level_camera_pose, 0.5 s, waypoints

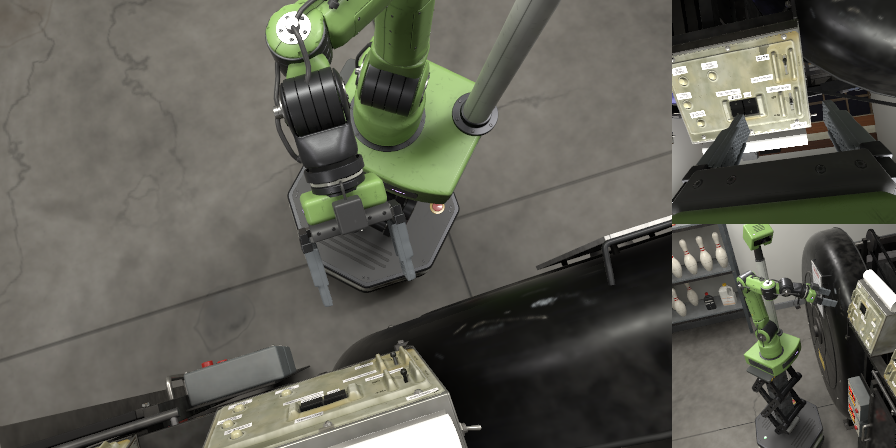R 26 753 82, 27 47 -84, 95 1 30, 94. Camera 2196, -1 98 20, 100 1 0
R507688270527547416595501530094

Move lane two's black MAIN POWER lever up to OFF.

done
